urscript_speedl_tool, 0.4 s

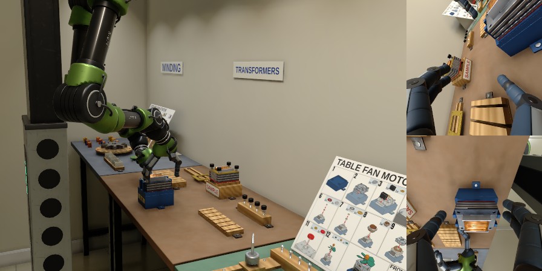R -143 396 1400, -11 97 23, -85 2 -52, 103, tips 0 -61 146, 12 59 147, -12 60 147. L -146 428 1599, 78 30 -54, -48 85 -23, 85, tips 0 52 146, 12 -50 147, -12 -51 147. Base. Camera 1340, 0 17 98, 100 -2 0

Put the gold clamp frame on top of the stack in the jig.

speedl(in_tool([0.128, -0.175, -0.036, 0.05, 0.16, 0.61]), a=5) # right
rq_move(119) # right
set_thumb([0.000, 0.040, 0.001]) # right
set_index([0.000, -0.040, 0.000]) # right
set_middle([0.000, -0.042, 0.000]) # right
speedl(in_tool([-0.164, -0.113, 0.057, 0.28, -1.02, -1.36]), a=5) # left
rq_move(77) # left
set_thumb([0.000, 0.000, 0.000]) # left
set_index([0.000, 0.000, 0.000]) # left
set_middle([0.000, 0.000, 0.000]) # left
set_base([0.000, 0.000, 0.000])
